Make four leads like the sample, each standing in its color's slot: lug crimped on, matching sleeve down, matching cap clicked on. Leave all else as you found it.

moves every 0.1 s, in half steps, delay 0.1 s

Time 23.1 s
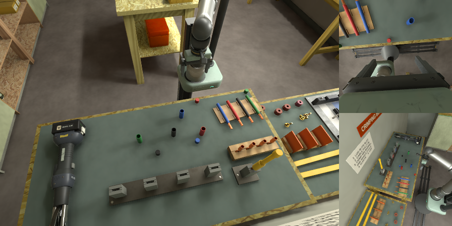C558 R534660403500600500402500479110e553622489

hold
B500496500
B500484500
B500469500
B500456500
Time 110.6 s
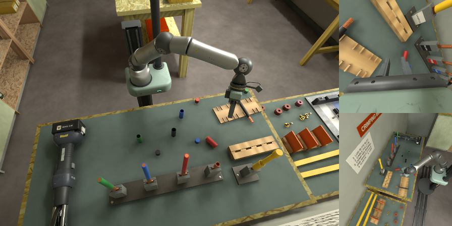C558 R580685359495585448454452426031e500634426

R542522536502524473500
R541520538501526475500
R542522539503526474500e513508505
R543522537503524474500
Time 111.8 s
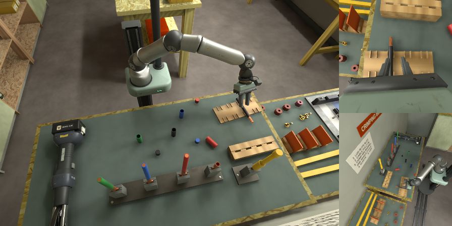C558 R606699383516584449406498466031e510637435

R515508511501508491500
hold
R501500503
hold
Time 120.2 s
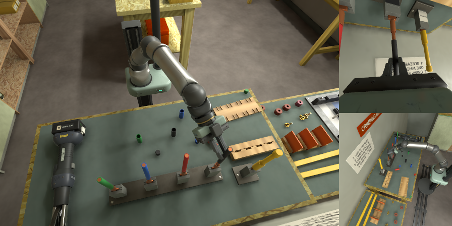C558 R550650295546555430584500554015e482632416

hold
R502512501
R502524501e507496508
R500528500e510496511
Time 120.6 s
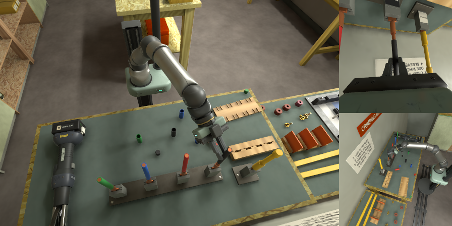C558 R550653295546555430584500554015e483632416

R499524502e507496508
R500518500e504498505
R500510500e503500502
R500506500e503500502
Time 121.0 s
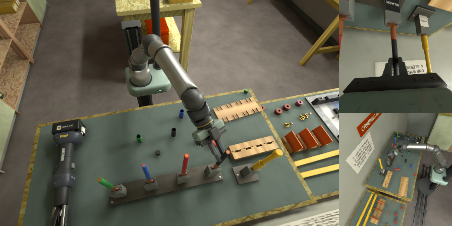C558 R550656295546554430584500554015e484631418

Re503502499
hold
hold
R500506500502498501516
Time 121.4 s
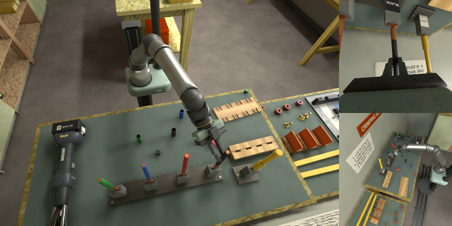C558 R550656295546554429584500554015e484631418

hold
hold
hold
R498496503
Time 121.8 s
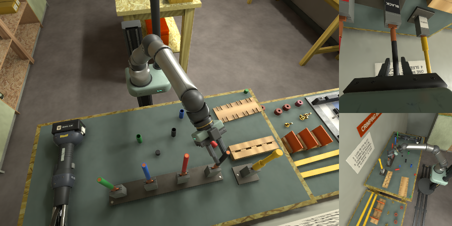C558 R550657295546555430584500555031e484632417

R490486517
R475472534
R456464548498496503500
R441470549497490510500
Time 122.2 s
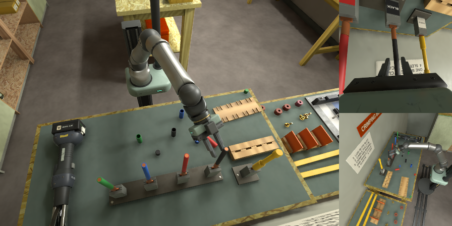C558 R543651303547555431582502557031e479625425

R432488532493482517500
R429506514492474521500
R432516502491472523500
R434520498490472524500
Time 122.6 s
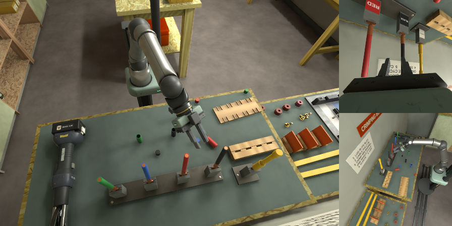C558 R528652306550558436568519570031e467620429

R435522497490472524500
R434522494491472523500
R434520494491474523500
R433518496490474524500
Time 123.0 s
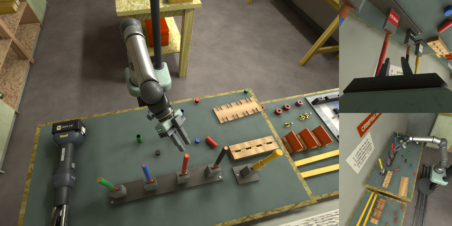C558 R515656305552562441551533580031e460619427

R430518496490472524500
R430518496491472523540
R430516496490472524540
R432516497490472524540
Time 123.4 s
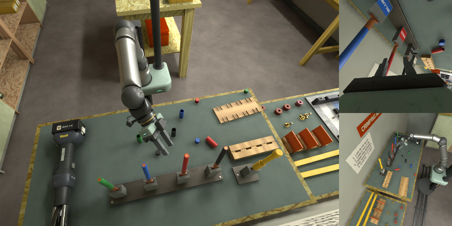C558 R497661305552568448521548585071e453620425

R429516498490472522532
R428516497490474522500
R429516498490474524500
R432516497490472524500
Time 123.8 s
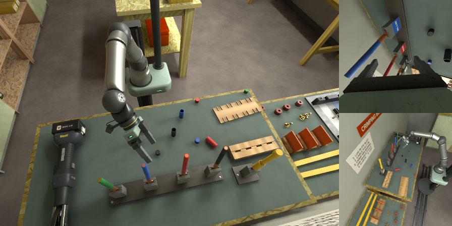C558 R483664304550573453498556583103e447622422

R430518496490472524500
R428518497490474524500
R429516498491474523500
R430518496491474523500
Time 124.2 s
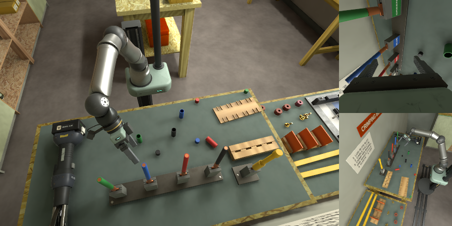C558 R465668303545579458467559574103e442624419

R429520495490474524500
R430518496490474524500
R430518496491472523500
R429518495491472523500
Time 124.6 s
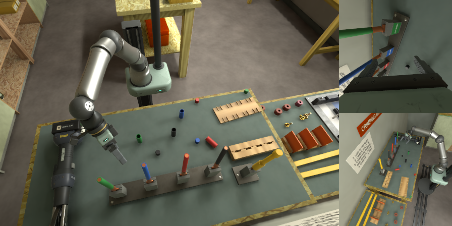C558 R449672302539583460442555560103e437627416

R430518496489474523500
R430516496489474523500
R429518495490474524500
R429518495491474523500
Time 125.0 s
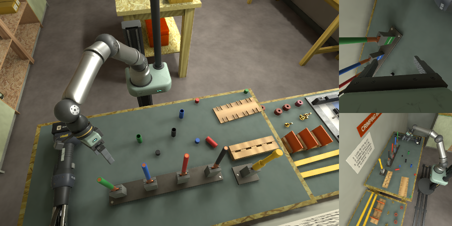C558 R433676301531587461422547541103e432630414

R430516496491474523500
R429516495490472524500
R429518495490472524500
R430516496489474523500
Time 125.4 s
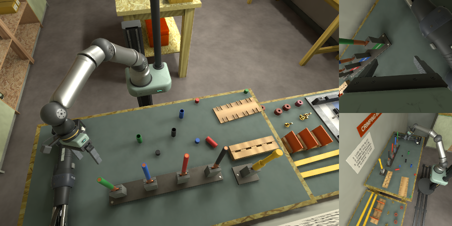C558 R419680301525588461409535522103e426634411

R428514497489474523500
R429514495491474523500
R429518495491474523500
R429516495490474524500
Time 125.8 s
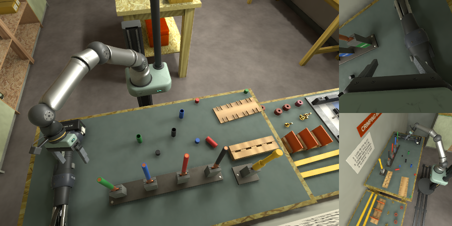C558 R401684299517589457402517497103e421637410

R430514496490474524500
R436514495491476520500
R451512497493482517500e474512501
R467506497496488511500
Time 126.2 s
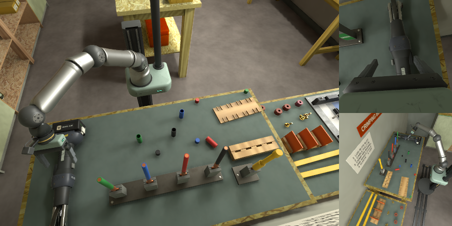C558 R389686299511588454402502480103e415641410

R485502498497494505500
R494502499499498502500
hold
hold
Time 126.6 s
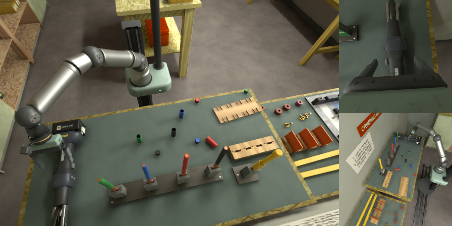C558 R387686298511588454402500478103e414642410

hold
hold
R500520500
R500540500500502500500
R500556500
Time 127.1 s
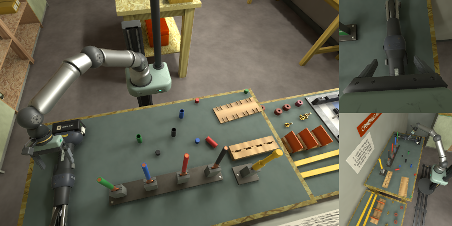C558 R387691298510588454402500479103e413642410

R500562500
R500560500
R500548500
R500530500
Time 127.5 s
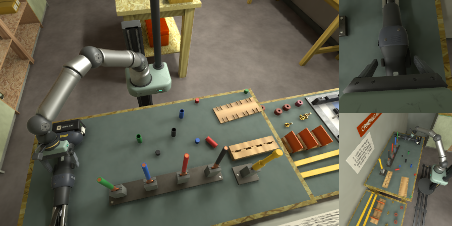C558 R387704298510588454402500479103e412642410

R500518500
hold
R500502500
R500500500500500500460
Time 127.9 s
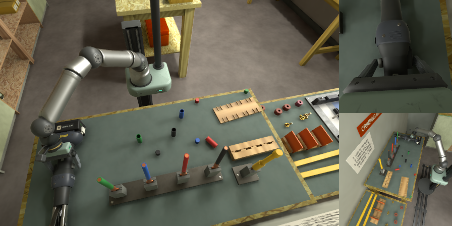C558 R387706298510588454402500479103e412643410

R500500500500500500460
R500500500500500500460
R502500501499500502490
R502500501500500500490
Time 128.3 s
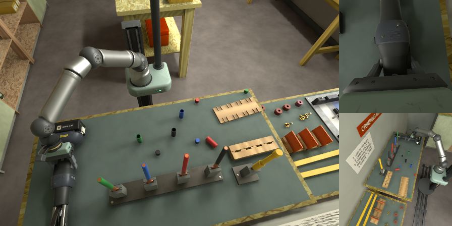C558 R387706298510588454402500479071e412643410

R502500501500500500490
hold
hold
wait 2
R503478502
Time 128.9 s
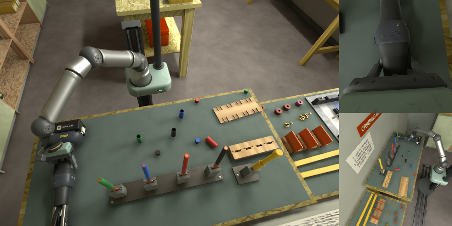C558 R387706298510588454402500479071e412643410

R509456508500500496500
R525442521501502487500
R539434537500502477500
R549436552499504469500
